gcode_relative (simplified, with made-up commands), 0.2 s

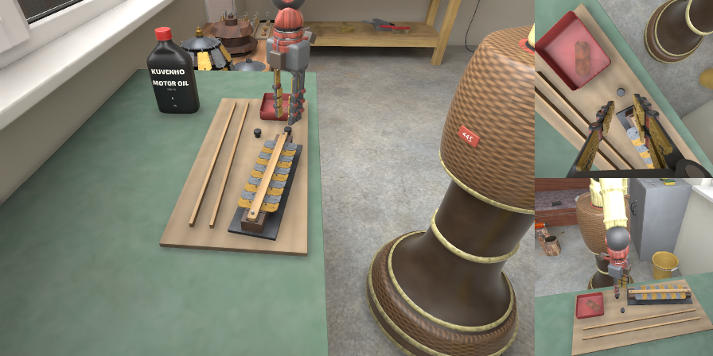R 592 -200 92, 0 1 -100, -56 83 1, 38. Camera 824 506 504, -18 -74 -65, -97 26 -2

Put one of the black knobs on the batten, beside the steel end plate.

G91 G1 X-4.3 Y-9.8 Z-20.0 A-0.1 B0.1 C-2.1 S38.2
